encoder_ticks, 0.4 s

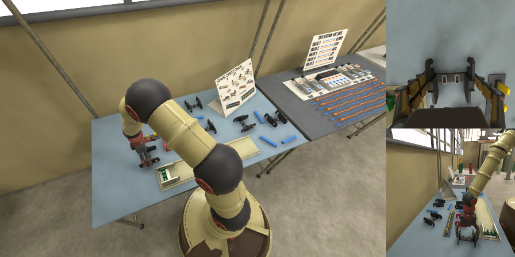R joints -14 21 38 91 0 30 -61, 553 133 853, 0 -1 -100, 97 -25 0, 109. Torso joints 249. Base. Camera 38 150 1731, 48 -35 -81, -59 -81 0
1885,2285,2478,3087,2043,2390,1355,109,249,0,0,2048

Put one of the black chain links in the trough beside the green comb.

1890,2226,2464,3124,2044,2425,1350,101,249,0,0,2048
